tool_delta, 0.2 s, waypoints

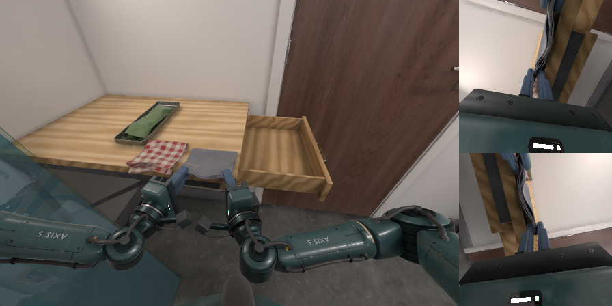R -6 340 336, -26 0 96, 0 -100 0, 9. L -125 343 351, 32 0 95, 0 100 0, 10. Base. Head 2 38. Camera 1180, 0 61 79, 100 0 0

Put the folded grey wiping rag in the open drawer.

R500497500500500500497 L500503500500500500497 B500500500 E500500
